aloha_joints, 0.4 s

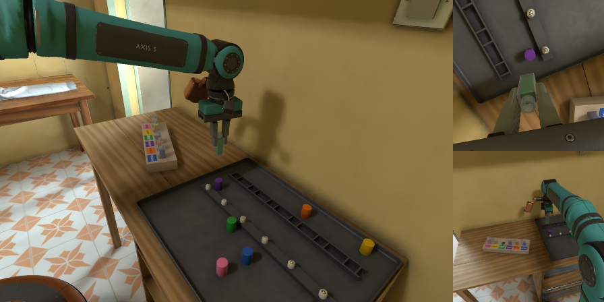R joints 11 8 94 0 78 -85, 726 -131 928, 0 0 -100, -96 28 0, 21. Camera 289 -605 1278, 60 61 -51, 73 -68 5
[0.193, 0.142, 1.634, -0.005, 1.364, -1.477, 0.19]

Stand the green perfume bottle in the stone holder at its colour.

[0.008, 0.110, 1.672, -0.002, 1.358, -1.243, 0.15]
